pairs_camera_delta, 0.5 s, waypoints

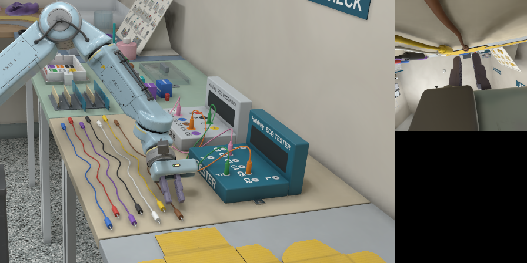R -62 150 1316, 24 86 -45, 93 -7 36, 19. Base. Camera 659, 8 -93 -37

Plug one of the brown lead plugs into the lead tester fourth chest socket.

position x=+7 y=+22 z=-11 rotation rx=+0.0 ry=+0.4 rz=+0.1 | base forward=+0 left=+0 turn_left=+0.0
